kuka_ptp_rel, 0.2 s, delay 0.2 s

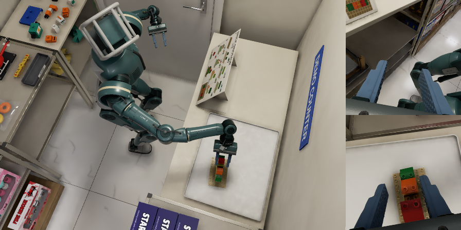R joints 84 37 -81 50 -137 104 105, 587 -489 180, -9 -65 -75, -99 13 0, 46. L joints -44 31 45 137 -68 87 -69, 220 249 144, 23 -85 -47, -97 -26 0, 46. Torso joints 384. Base. Camera 437 -902 1741, -7 39 -92, 100 5 -5

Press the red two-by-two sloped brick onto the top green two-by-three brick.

R: PTP_REL {A1 1.77, A2 -1.04, A3 -0.35, A4 -9.29, A5 -0.61, A6 -5.01, A7 -6.52}
